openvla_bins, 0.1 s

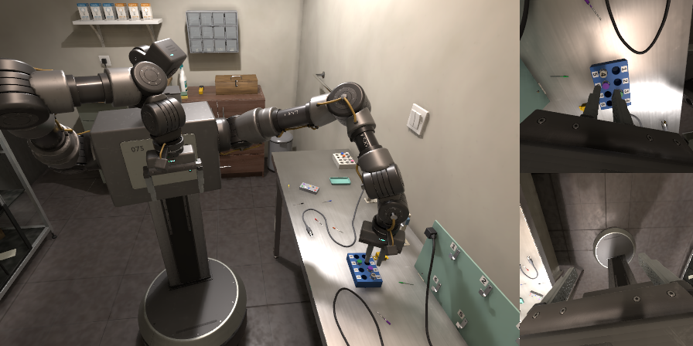R -216 49 750, -1 84 54, -95 16 -26, 110. L 338 258 850, -1 83 55, -92 -23 32, 21. Base. Camera 757, 1 -84 -55

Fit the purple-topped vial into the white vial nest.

128 128 128 128 128 128 255 128 129 129 128 128 128 50 128 128 128
